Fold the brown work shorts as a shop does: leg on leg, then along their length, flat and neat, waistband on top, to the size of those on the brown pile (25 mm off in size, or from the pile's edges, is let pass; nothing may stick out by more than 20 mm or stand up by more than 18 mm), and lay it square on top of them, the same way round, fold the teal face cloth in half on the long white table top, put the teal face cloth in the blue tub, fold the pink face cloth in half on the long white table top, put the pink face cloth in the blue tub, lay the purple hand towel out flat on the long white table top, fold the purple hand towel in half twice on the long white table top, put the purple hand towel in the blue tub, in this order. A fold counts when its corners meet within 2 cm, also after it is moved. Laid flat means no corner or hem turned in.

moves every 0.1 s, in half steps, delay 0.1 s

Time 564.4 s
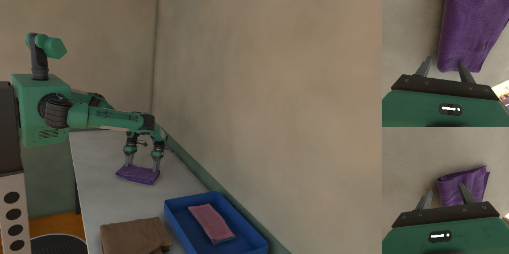C519 R464713642495596473483472405069e450613578 L417713654496598480483480404068e344625704

R497482499504500500500 L500488500
R498474496508500498500 L498482501
R497470495510500498495 L498478501497502499496
R500472491513500499500 L497482499
R499480487516500497500 L497486499498500501500
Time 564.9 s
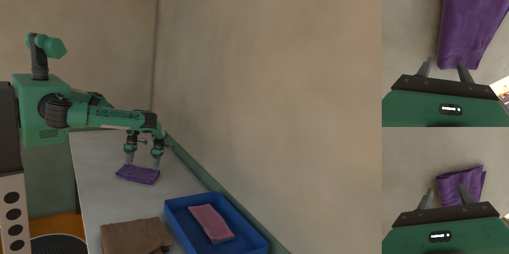C519 R464707642496598481482480404064e454607572 L417709654496597478482477404064e342624706

R498486481521500497500 L497490499498500501500
R499488474521500497500 L500492500
R499492470521500497500e521484441 L499494498497500499500
R499494470521500497500e517482443 L499494498
R497498470521500497500e515490442
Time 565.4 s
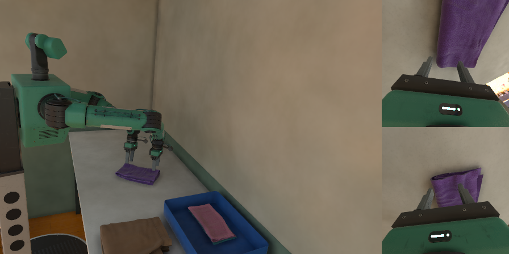C519 R464705635500600500482500402064e461601555 L417707654496597476482475405064e342623706

R497500470519500498500e512500446 L498496501
R497506470514500498500
R498506472514500498500
R498506477511500499500
R497504484508500498500
